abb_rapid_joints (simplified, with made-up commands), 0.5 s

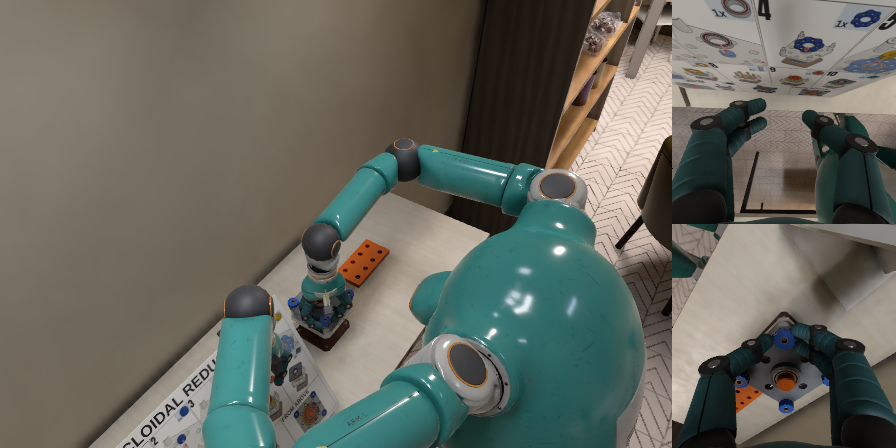R joints 96 21 -74 96 87 -89 48, 366 83 125, 0 1 -100, 69 73 0, 20, tips 0 -21 145, 12 16 146, -12 18 147. L joints 125 103 -110 134 -74 79 -40, 313 322 218, -1 -1 -100, -1 -100 1, 39, tips 0 29 145, 12 -27 147, -12 -27 147. Torso joints 473. Base. Camera -83 642 1082, 43 -59 -69, -82 -58 -2
T_ROB_R: MoveAbsJ [96.3,21.2,-74.2,96.3,86.5,-88.6,47.9], v10, fine, tool0;
T_ROB_R: g_MoveTo 20.4;
T_ROB_R: Set_thumb [0.0,-20.6,145.0];
T_ROB_R: Set_index [11.5,16.1,146.1];
T_ROB_R: Set_middle [-11.5,17.7,146.6];
T_ROB_L: MoveAbsJ [125.0,102.6,-109.7,133.8,-73.9,79.2,-40.0], v10, fine, tool0;
T_ROB_L: g_MoveTo 39.0;
T_ROB_L: Set_thumb [0.0,29.0,145.2];
T_ROB_L: Set_index [11.5,-27.3,146.6];
T_ROB_L: Set_middle [-11.5,-27.0,146.5];
Set_torso [473.3];
Set_base [0.0,0.0,0.0];

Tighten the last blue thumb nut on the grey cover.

T_ROB_R: MoveAbsJ [96.3,21.2,-74.2,96.3,86.5,-88.6,48.0], v10, fine, tool0;
T_ROB_R: g_MoveTo 33.8;
T_ROB_R: Set_thumb [0.0,-25.6,145.0];
T_ROB_R: Set_index [11.5,25.5,146.1];
T_ROB_R: Set_middle [-11.5,25.4,146.6];
T_ROB_L: g_MoveTo 39.1;
T_ROB_L: Set_thumb [0.0,29.0,145.1];
T_ROB_L: Set_index [11.5,-26.8,146.6];
T_ROB_L: Set_middle [-11.5,-26.4,146.4];
Set_base [-0.1,0.2,0.0];
